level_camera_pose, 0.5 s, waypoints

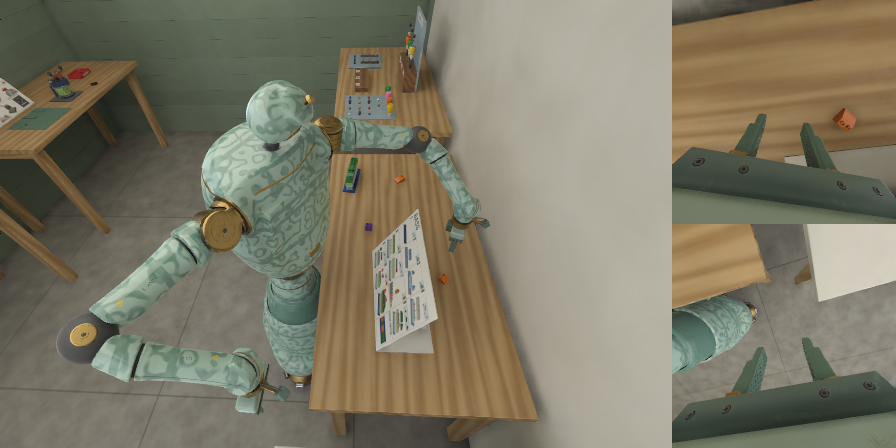R -223 909 213, 0 100 -1, -9 -1 -100, 50. L 435 1002 777, 2 100 0, -40 0 -91, 49. Base. Camera 1087, -2 74 67, 100 3 0
R444727303500600499491499400050 L609750444502600500460500409049 B500500500

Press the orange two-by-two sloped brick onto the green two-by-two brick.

L597759417499600498428498430049
